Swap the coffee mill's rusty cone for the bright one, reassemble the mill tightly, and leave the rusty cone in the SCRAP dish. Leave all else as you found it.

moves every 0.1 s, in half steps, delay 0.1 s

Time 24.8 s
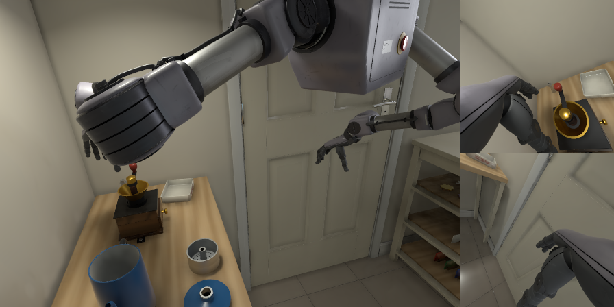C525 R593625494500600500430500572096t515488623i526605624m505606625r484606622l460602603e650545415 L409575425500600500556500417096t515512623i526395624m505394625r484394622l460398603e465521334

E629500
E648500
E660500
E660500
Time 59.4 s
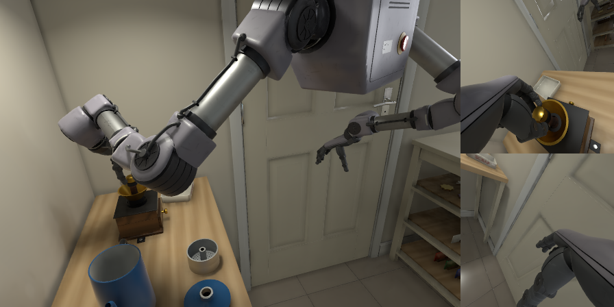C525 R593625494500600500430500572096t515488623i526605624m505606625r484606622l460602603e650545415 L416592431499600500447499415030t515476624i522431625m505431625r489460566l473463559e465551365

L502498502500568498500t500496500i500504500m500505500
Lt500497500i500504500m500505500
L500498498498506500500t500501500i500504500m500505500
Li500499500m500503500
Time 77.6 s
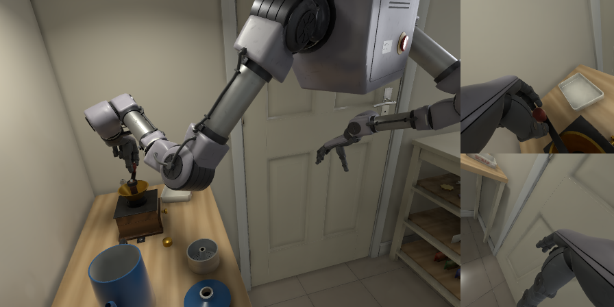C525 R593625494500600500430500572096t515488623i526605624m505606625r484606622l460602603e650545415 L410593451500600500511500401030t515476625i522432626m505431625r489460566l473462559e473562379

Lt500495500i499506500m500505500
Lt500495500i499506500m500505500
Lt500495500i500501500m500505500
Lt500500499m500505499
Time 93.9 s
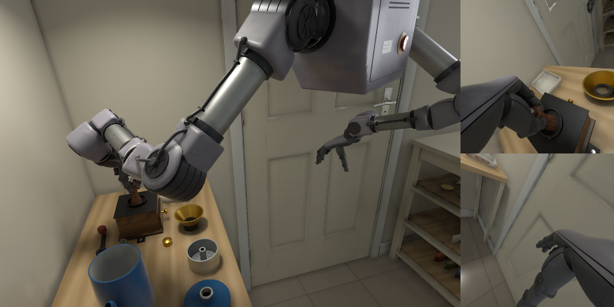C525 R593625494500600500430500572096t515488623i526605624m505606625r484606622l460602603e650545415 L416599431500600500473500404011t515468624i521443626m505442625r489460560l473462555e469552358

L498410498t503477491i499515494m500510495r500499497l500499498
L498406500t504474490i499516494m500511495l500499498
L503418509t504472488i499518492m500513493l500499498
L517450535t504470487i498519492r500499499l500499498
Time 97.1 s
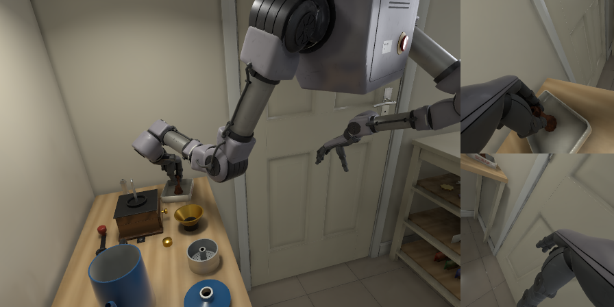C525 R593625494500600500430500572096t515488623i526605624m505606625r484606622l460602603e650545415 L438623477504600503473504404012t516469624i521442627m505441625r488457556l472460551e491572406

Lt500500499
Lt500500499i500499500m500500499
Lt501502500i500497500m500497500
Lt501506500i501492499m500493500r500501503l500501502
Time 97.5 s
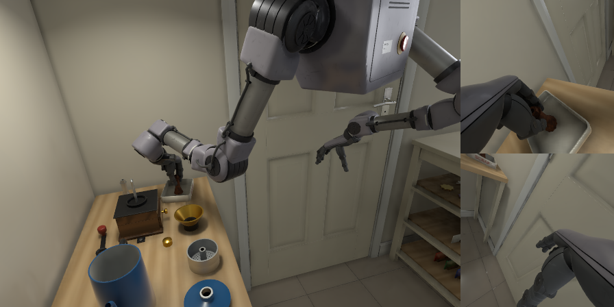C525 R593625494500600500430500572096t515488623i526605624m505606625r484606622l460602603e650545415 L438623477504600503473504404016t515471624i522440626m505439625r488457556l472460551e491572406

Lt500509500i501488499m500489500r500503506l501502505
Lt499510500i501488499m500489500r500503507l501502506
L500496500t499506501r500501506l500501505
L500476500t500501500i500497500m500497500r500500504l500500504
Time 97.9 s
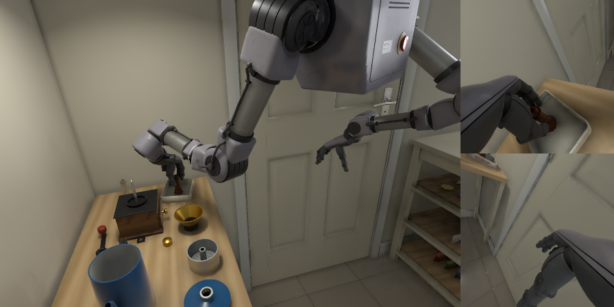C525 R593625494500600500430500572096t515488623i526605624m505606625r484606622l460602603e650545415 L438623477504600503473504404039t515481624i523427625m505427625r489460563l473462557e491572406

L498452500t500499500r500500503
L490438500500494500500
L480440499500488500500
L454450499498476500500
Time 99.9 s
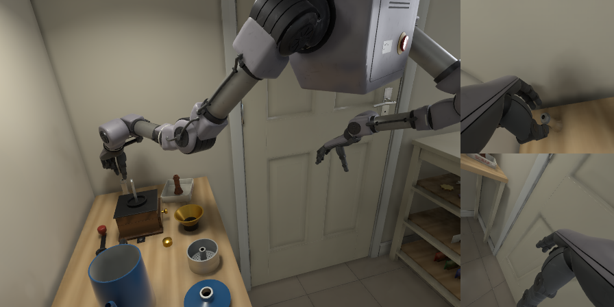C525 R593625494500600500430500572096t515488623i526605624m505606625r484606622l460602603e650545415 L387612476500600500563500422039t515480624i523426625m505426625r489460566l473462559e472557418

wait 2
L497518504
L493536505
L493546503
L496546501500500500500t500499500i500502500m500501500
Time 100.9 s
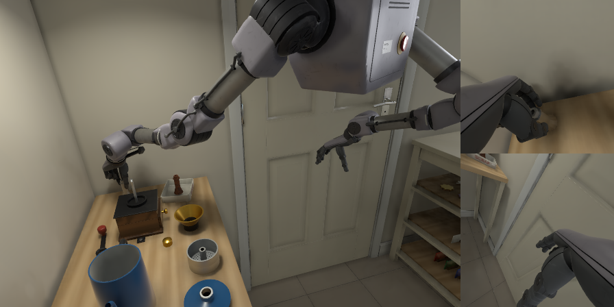C525 R593625494500600500430500572096t515488623i526605624m505606625r484606622l460602603e650545415 L386624477500600500563500422030t515476624i522431625m505430625r489460566l473462559e469552423

Li500505500m500504500
Lt500496500i499505500m500504500
Lt500496500i499505500m500504500
Lt500496500i499505500m500504500
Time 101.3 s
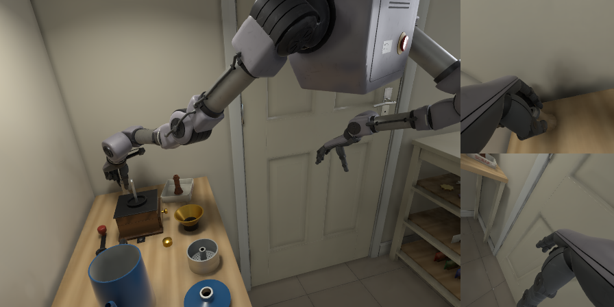C525 R593625494500600500430500572096t515488623i526605624m505606625r484606622l460602603e650545415 L386624477500600500563500422021t515472624i522437626m505435625r489460566l473462559e469552423

Lt500496500i499506500m500504500
Lt500496500i499506500m500504500
Lt500501500i500501499m500504500
Lm500504500
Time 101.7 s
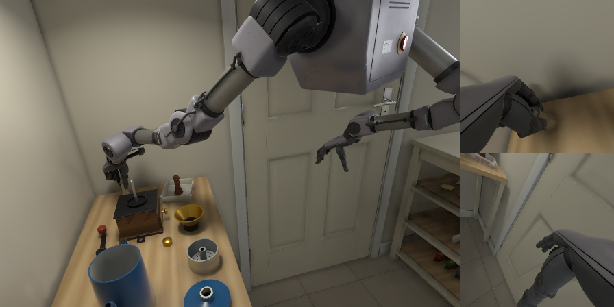C525 R593625494500600500430500572096t515488623i526605624m505606625r484606622l460602603e650545415 L386624477500600500563500422014t515469625i521442626m505439625r489460566l473462559e469552423

Lt501492498i499506498m500502499
Lt502480494i499511497m500505497r500500497l500500498
L500498498t502475492i499514496m500508496
L500482498r500500497l500500497
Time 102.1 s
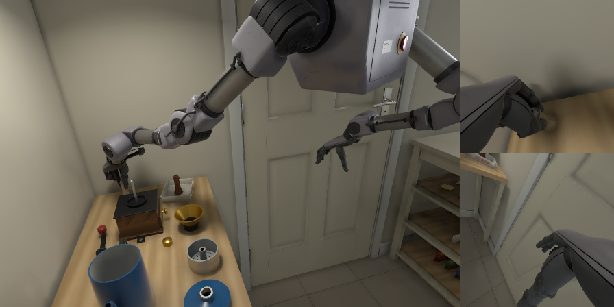C525 R593625494500600500430500572096t515488623i526605624m505606625r484606622l460602603e650545415 L386624477500600500563500422011t515468624i521443625m505441625r489460564l473462558e469552423

L500462498498504500500m500509496r500500497
L503434492500512500500t504477491i499514494m500510495l500500498
L509414481500518500500t504476490i499515494m500511494r500500497l500500498
L519410466500526500500t504473488i499516493m500512493r500499497l500500498
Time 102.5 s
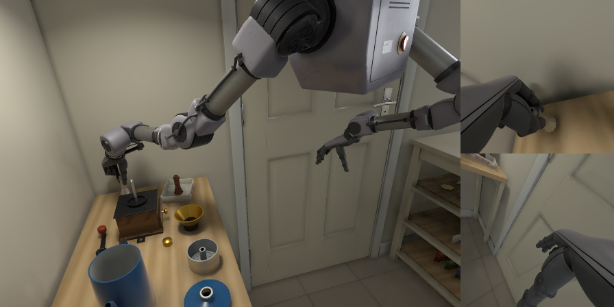C525 R593625495500600500430500572096t515488623i526605624m505606625r484606622l460602603e650545415 L387614476500600500559500419010t514467624i521444626m505440625r489460561l473462555e471556417

L527414458500530498500t505470487i499517492m500513493l500499498
L532420450500534498500r500499497l500499498
L534426447500536498500r500499498l500499498
L539430441500538498500l500499498
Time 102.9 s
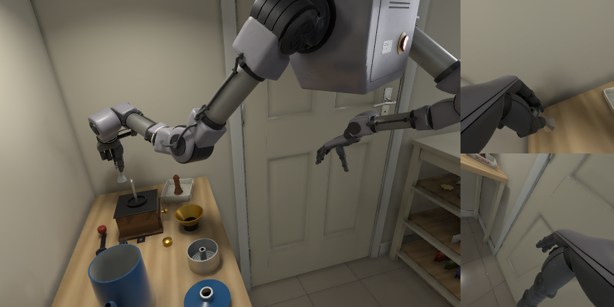C525 R593625494500600500430500572096t515488623i526605624m505606625r484606622l460602603e650545415 L393597467499600500540500408010t514467624i521444625m505441624r488459557l473461553e470560402

L540436439500538498500
L540440435500538498500
L543442432500540498500
L545446428500538498500
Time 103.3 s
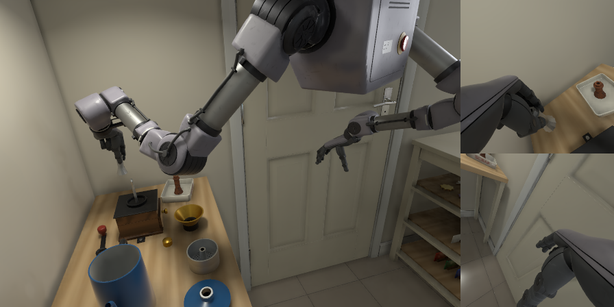C525 R593625494500600500430500572096t515488623i526605624m505606625r484606622l460602603e650545415 L401585454499600500515500401010t514467624i521444625m505441624r488458556l472460551e466557383

L547450428501534496500
L548458422501532496500
L548466420500530498500
L540488437500522498500
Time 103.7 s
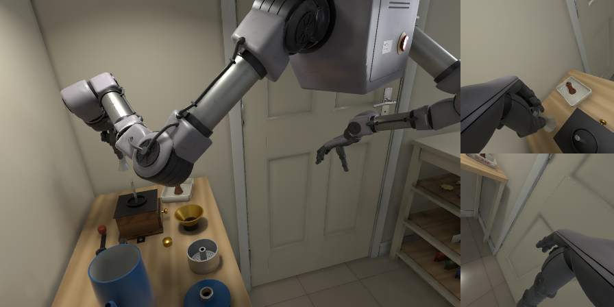C525 R593625494500600500430500572096t515488623i526605624m505606625r484606622l460602603e650545416 L411575439500600500491500400010t514467624i521444625m505441624r488458556l472460551e463545358

L528508460500514498500
L515512482
L505504493
L500498498500500498500
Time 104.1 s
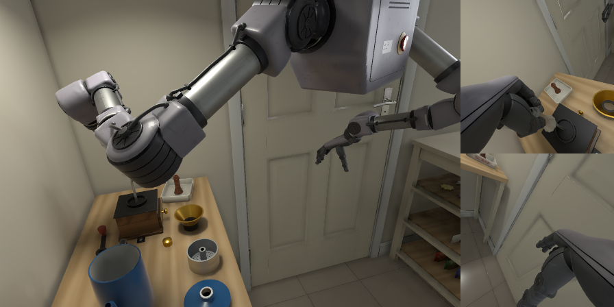C525 R593625494500600500430500572096t515488623i526605624m505606625r484606622l460602603e650545415 L416576431500600500482500402010t514467624i521444625m505441624r488458556l472460551e463538349

hold
hold
L500508498504500499500
L503516496507500497500
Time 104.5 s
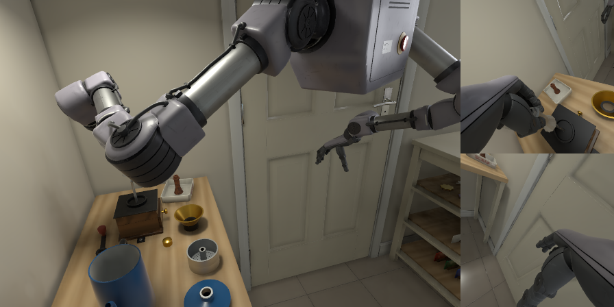C525 R593625494500600500430500572096t515488623i526605624m505606625r484606622l460602603e650545415 L416576431501600500482500402010t514467624i521444625m505441624r488458556l472460551e463538348

L503522494
L502524498
L502530502
L500536500
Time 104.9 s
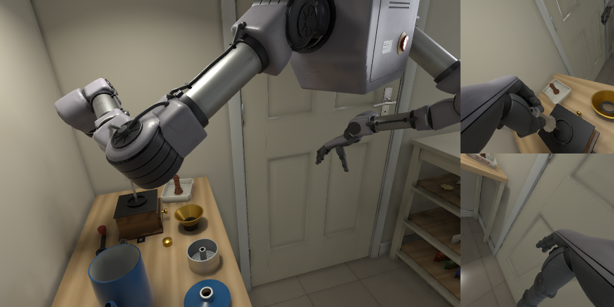C525 R593625494500600500430500572096t515488623i526605624m505606625r484606622l460602603e650545415 L417581431502600503482503402010t514467624i521444625m505441624r488458556l472460551e465540348

L500550500
L500562500
L500568500
L498566500
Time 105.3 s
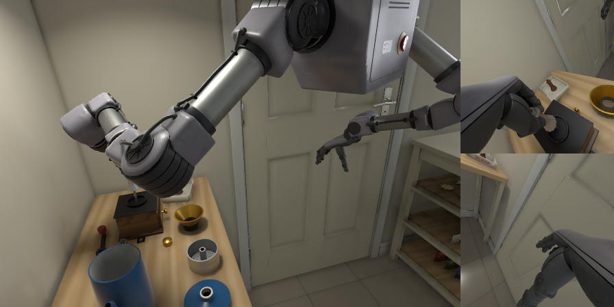C525 R593625494500600500430500572096t515488623i526605624m505606625r484606622l460602603e650545415 L417592431502600503482503402010t514467624i521444625m505441624r488458556l472460551e469548352

L498548500
L500532500
L500514500
L500506500t506470487i499518492m500513494r500499499
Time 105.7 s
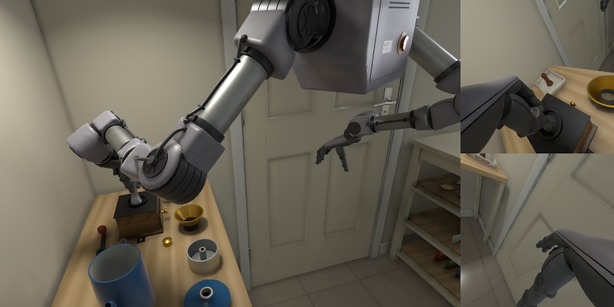C525 R593625494500600500430500572096t515488623i526605624m505606625r484606622l460602603e650545415 L417602431502600503482503402009t514467624i521444625m505441624r488458556l472460551e471552355

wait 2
Lt503484495i499509497m500506498
Lt499500500i500500501m500500501r500501501
Lt499501500i500499500m500499500
hold
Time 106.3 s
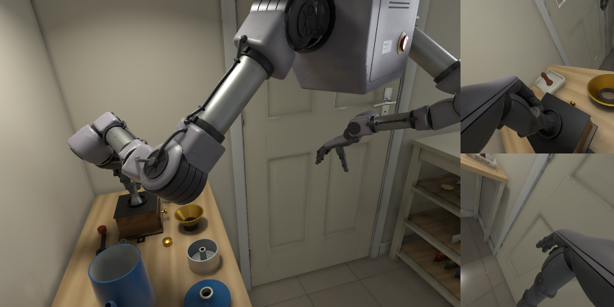C525 R593625494500600500430500572096t515488623i526605624m505606625r484606622l460602603e650545415 L417602431502600503482503402013t515469624i521442626m505440625r488458556l472460551e471552355

Lt500500499i500500499m500499499
Lt500501499i500499499
Lt500504500i500495500m500495500
Lt500508500i501488499m500490500r500501504l500501504
Lt500509501i501486500m500488501r500502506
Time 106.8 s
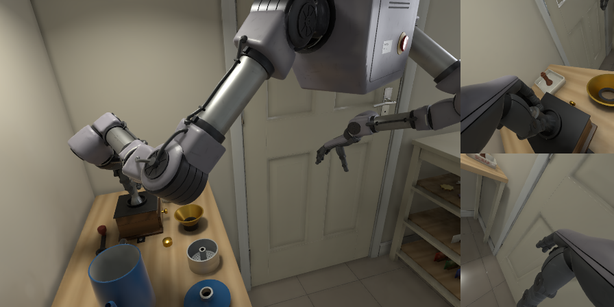C525 R593625494500600500430500572096t515488623i526605624m505606625r484606622l460602603e650545415 L417602431502600503482503402019t515472624i522439625m505436625r488458557l472460551e472553356

L500496500r500502506l500501505
L500476500m500497500r500501505l500501504
L500454500i500500501m500501500l500501504
L506444499t500503500i500497500m500498500r500500502
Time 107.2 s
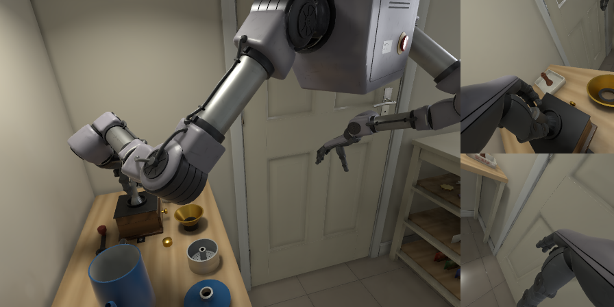C525 R593625494500600500430500572096t515488623i526605624m505606625r484606622l460602603e650545415 L417599431502600503482503402038t514479625i523427625m505426625r489460564l473462558e470550353

L519452497t501506500i501494500m500494500
L550476493500498500500t501509500i501491500m500491500r500500501
L580498490500496500500t500511500i501490500m500490500
L599518487498496500500t500511500i501489500m500489500
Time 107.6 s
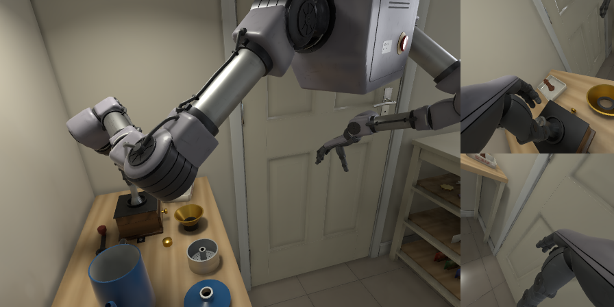C525 R593625494500600500430500572096t515488623i526605624m505606625r484606622l460602603e650545415 L423591430501600502483503401052t515486625i524419626m505419625r489460566l473462559e470541342

L601530487498496500500t500512500i501489500m500489500
L597542488500494500500t500511500i501489500m500489500
L595550488500494500500t500511500i501490500m500489500
L589562489498494502500t500511499i501490500m500489500
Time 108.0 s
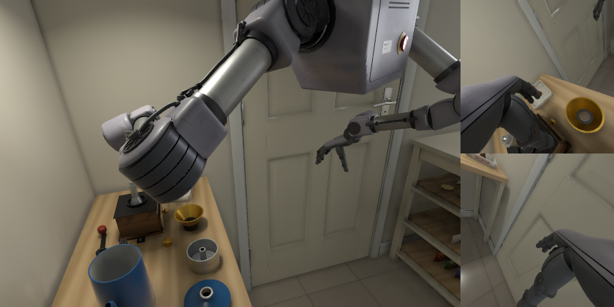C525 R593625494500600500430500572096t515488623i526605624m505606625r484606622l460602603e650545415 L444598427501600501487501401081t515501625i525405626m505405625r489460566l473462559e479538332

L576568491t500509498i501491499m500490500
L553566496
L529556496500498500500
L508532499
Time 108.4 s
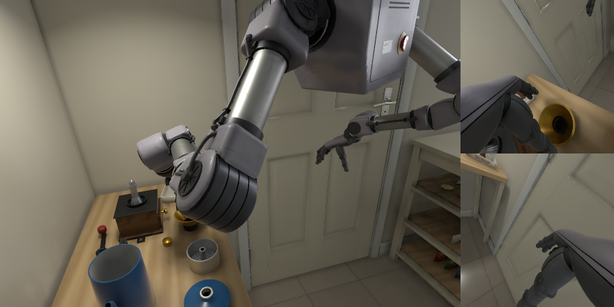C525 R593625494500600500430500572096t515488623i526605624m505606625r484606622l460602603e650545415 L458611425500600500489500401096t515511623i526396625m505394626r489460566l473462559e497553334

hold
L498500500
hold
hold
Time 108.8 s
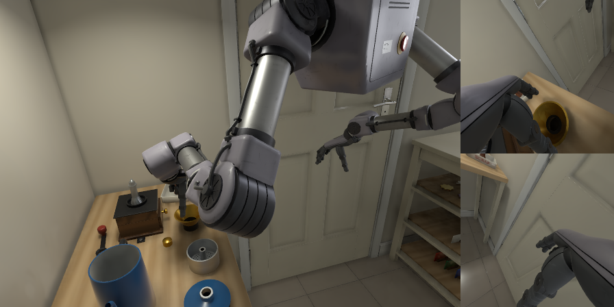C525 R593625494500600500430500572096t515488623i526605624m505606625r484606622l460602603e650545415 L458614425500600500490500401096t515512623i526396625m505393626r489460566l473462559e498554335

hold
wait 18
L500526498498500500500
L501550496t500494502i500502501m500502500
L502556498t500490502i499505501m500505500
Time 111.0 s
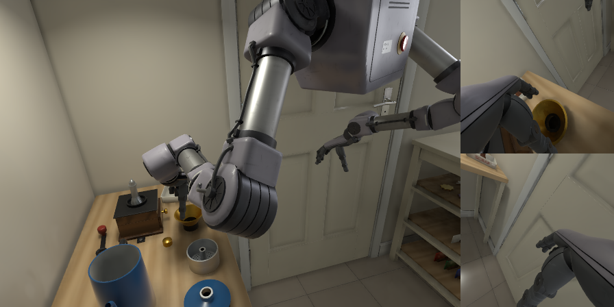C525 R593625494500600500430500572096t515488623i526605624m505606625r484606622l460602603e650545415 L458619425501600500490500401096t515511623i526396625m505394625r489460566l473462559e502558338

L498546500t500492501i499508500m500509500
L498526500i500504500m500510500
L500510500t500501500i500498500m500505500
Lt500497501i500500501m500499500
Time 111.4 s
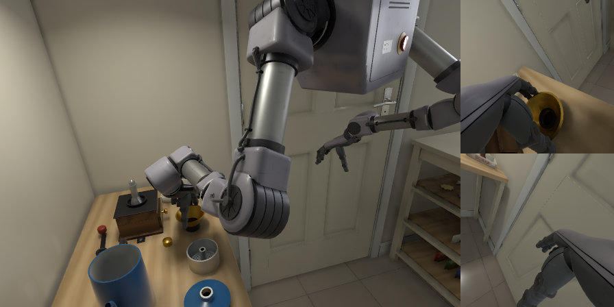C525 R593625494500600500430500572096t515488623i526605624m505606625r484606622l460602603e650545415 L458625424500600499490499401090t515508624i525401626m505404625r489460566l473462559e505562341

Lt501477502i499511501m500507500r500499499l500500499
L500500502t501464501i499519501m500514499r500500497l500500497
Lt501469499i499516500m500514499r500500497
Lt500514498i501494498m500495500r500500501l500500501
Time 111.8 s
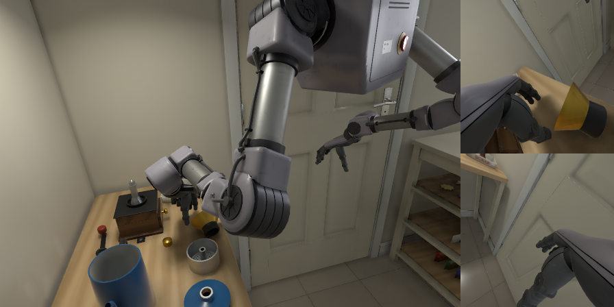C525 R593625494500600500430500572096t515488623i526605624m505606625r484606622l460602603e650545415 L458625425500600500490500401045t516476625i524417627m505416625r489460563l473462557e505562341

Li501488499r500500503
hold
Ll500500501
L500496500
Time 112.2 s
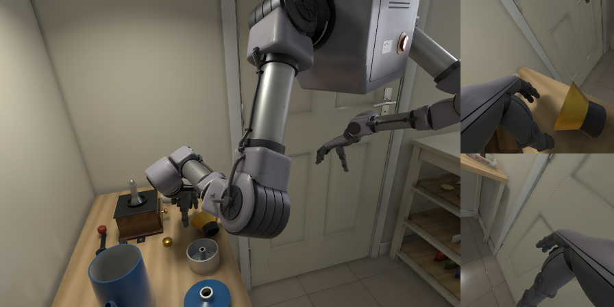C525 R593625494500600500430500572096t515488623i526605624m505606625r484606622l460602603e650545415 L458625425500600500490500401080t515500624i525406626m505406625r489460566l473462559e505562341

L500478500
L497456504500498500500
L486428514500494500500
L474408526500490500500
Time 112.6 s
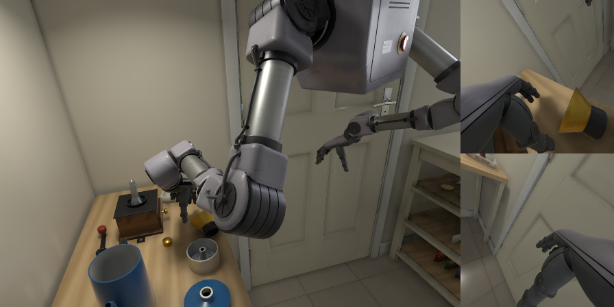C525 R593625494500600500430500572096t515488623i526605624m505606625r484606622l460602603e650545415 L457617426500600500492500400080t515501624i525406626m505406625r489460566l473462559e500558338

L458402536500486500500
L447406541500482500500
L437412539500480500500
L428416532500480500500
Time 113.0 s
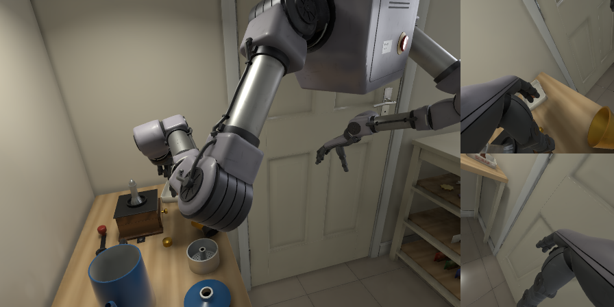C525 R593625494500600500430500572096t515488623i526605624m505606625r484606622l460602603e650545415 L447597434500600500504500400080t515501624i525406626m505406625r489460566l473462559e487553340

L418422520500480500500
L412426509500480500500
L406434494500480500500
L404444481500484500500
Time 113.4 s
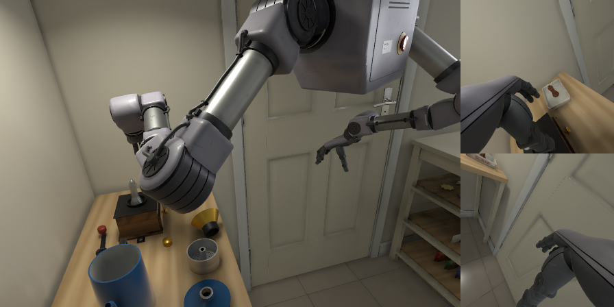C525 R593625494500600500430500572096t515488623i526605624m505606625r484606622l460602603e650545415 L429582436501600499518499402080t515501624i525406626m505406625r489460566l473462559e473544342

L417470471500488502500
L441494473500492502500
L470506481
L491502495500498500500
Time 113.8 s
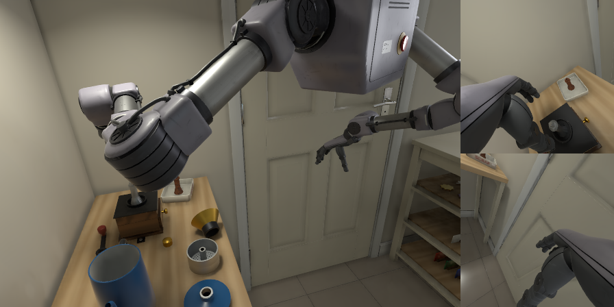C525 R593625494500600500430500572096t515488623i526605624m505606625r484606622l460602603e650545415 L416578431501600499524499403080t515501624i525406626m505406625r489460566l473462559e467535341

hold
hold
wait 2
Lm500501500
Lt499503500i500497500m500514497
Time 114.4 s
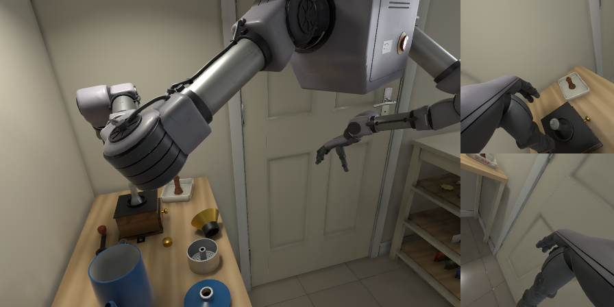C525 R593625494500600500430500572096t515488623i526605624m505606625r484606622l460602603e650545415 L416578431500600499524499403080t515501624i525406626m505406625r489460566l473462559e467535341

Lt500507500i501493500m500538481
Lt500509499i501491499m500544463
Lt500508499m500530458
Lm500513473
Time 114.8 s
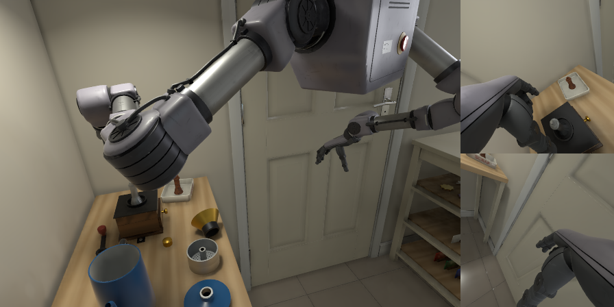C525 R593625494500600500430500572096t515488623i526605624m505606625r484606622l460602603e650545415 L416578431500600499524499403071t515510623i526396625m505453589r489460566l473462559e467535341

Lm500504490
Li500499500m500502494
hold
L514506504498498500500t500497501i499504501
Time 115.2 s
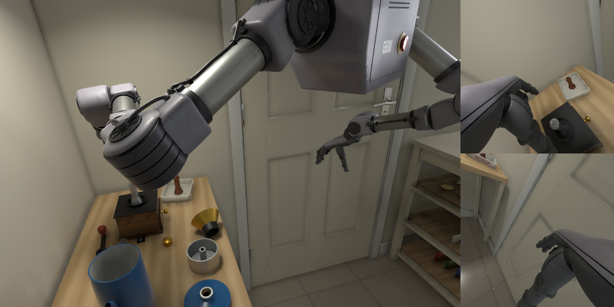C525 R593625494500600500430500572096t515488623i526605624m505606625r484606622l460602603e650545415 L416578431500600499524499403071t515512623i526395625m505457575r489460566l473462559e467535341

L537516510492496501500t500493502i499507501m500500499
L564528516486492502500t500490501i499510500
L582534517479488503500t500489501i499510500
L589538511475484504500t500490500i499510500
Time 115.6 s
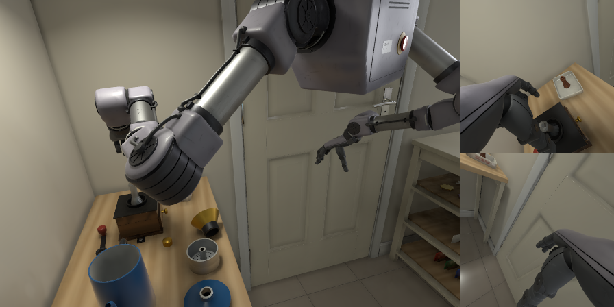C525 R593625494500600500430500572096t515488623i526605624m505606625r484606622l460602603e650545415 L427583433500600490529491405055t515502625i525407626m505457575r489460566l473462559e475550347

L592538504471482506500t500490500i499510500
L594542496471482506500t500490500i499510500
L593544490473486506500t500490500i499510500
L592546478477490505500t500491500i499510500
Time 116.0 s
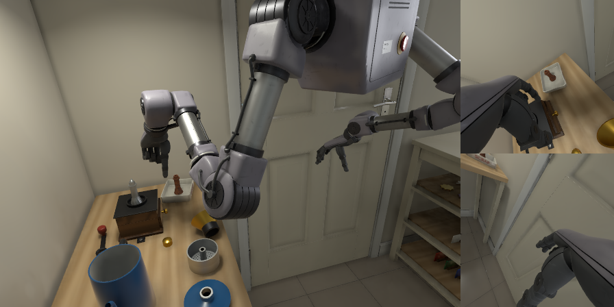C525 R593625494500600500430500572096t515488623i526605624m505606625r484606622l460602603e650545415 L446591432498596472541476412036t515490625i524420626m505457575r489460566l473462559e503575371

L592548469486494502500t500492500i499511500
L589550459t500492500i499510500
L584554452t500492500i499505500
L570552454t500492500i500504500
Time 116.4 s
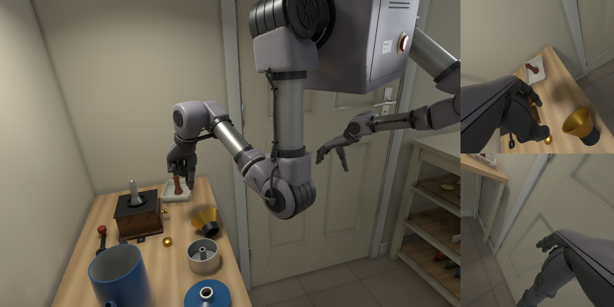C525 R593625494500600500430500572096t515488623i526605624m505606625r484606622l460602603e650545415 L465601424498594466544471415020t515480625i522432626m505457575r489460566l473462559e532578373

L548546465t501489498i499513497m500500499r500500499l500500499
L526534478t500499500i500501500r500500499l500500501
L510518489t500498500i500501500l500500501
Lt499502500i500494501r500500501
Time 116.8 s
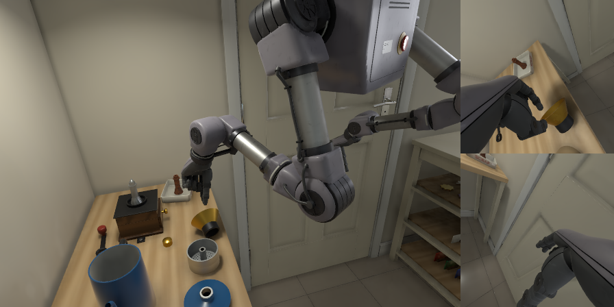C525 R593625494500600500430500572096t515488623i526605624m505606625r484606622l460602603e650545415 L471609418498594466544471415012t515474624i522436625m505457574r489460565l473462560e543575367

Lm500500501r500500501
Ll500500499
hold
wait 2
L503518496500498500500
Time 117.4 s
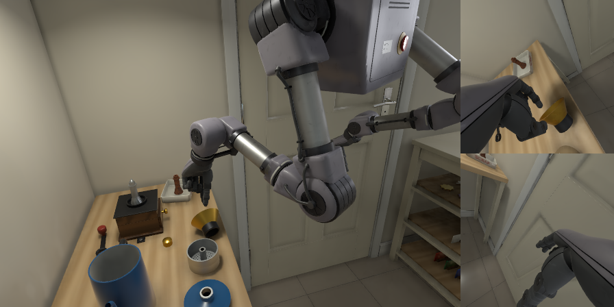C525 R593625494500600500430500572096t515488623i526605624m505606625r484606622l460602603e650545415 L471609419498594466544471415014t515474624i522433625m505457575r489460566l473462559e543575367

L507536491500496500500
L508542487498496500500
L504532488
L499518494
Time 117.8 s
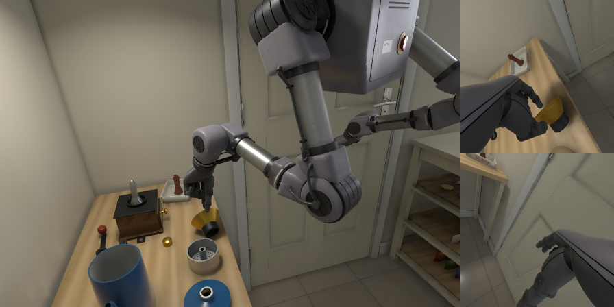C525 R593625494500600500430500572096t515488623i526605624m505606625r484606622l460602603e650545415 L473615417499594465546470416014t515474624i522433625m505457575r489460566l473462559e545574364

hold
hold
Lt500499500i500501500
Lt500496500i499504500
hold
